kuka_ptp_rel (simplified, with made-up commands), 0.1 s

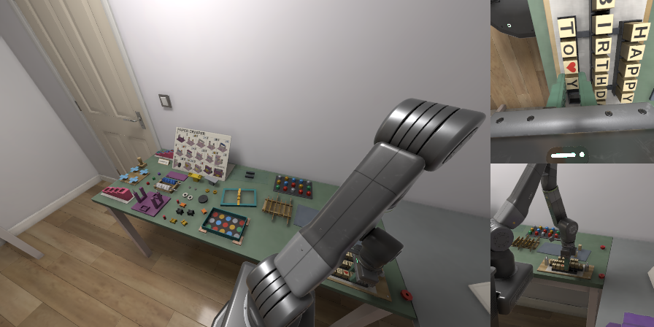R joints 41 44 116 -1 20 49, 274 -273 43, 0 0 -100, 100 1 0, 17. Torso joints 475. Base. Camera -87 28 751, 75 27 -60, 34 -94 0

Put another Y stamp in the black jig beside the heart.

PTP_REL {A1 0.08, A2 0.17, A3 -0.09, A4 0.00, A5 -0.08, A6 -0.08}
GRIP(31.9)
